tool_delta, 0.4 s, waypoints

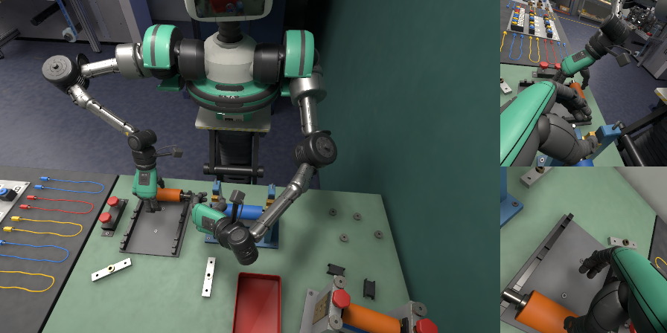R -300 753 467, 0 98 21, -8 21 -98, 66, tips 15 7 124, 24 87 126, 7 87 125, -10 40 66, -21 39 59. L -99 626 384, 6 56 82, 100 0 -7, 29, tips 15 -26 124, 24 -70 125, 6 -70 125, -10 -43 56, -22 -42 51. Base. Camera 849, 1 78 62, 100 -1 0

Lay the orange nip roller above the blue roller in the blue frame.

R490469509509501500499t500500500i500500500m500500500r500500500l500500500 L559535444519495487507t500505500i500498500m500497500r500503507l500502505 B500500500
